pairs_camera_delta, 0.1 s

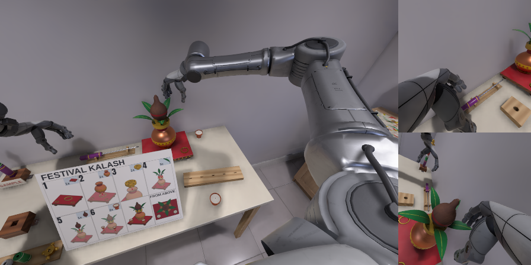R -113 -163 710, -3 66 75, -89 -36 28, 66, tips 12 10 134, 25 92 136, 7 92 135, -12 93 131. L -590 43 654, 38 71 58, 7 61 -79, 79, tips 11 -3 134, 25 -98 136, 6 -99 135, -12 -99 131. Base. Head -26 42. Camera 1398, 0 -74 -67

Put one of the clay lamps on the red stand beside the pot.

R: position x=+29 y=+29 z=+46 rotation rx=+1.9 ry=-4.8 rz=-4.3 grip=+2 thumb thumb_x=-1 thumb_y=-1 thumb_z=+0 index index_x=+0 index_y=+1 index_z=+0 middle middle_x=+0 middle_y=+1 middle_z=+0 ring ring_x=+0 ring_y=+1 ring_z=+0 | L: position x=-1 y=+1 z=-1 grip=-1 thumb thumb_x=+0 thumb_y=+0 thumb_z=+0 index index_x=+0 index_y=+0 index_z=+0 middle middle_x=+0 middle_y=+0 middle_z=+0 ring ring_x=+0 ring_y=+0 ring_z=+0 | base forward=+0 left=+0 turn_left=+0.0 | head pan=+0.1 tilt=+0.0
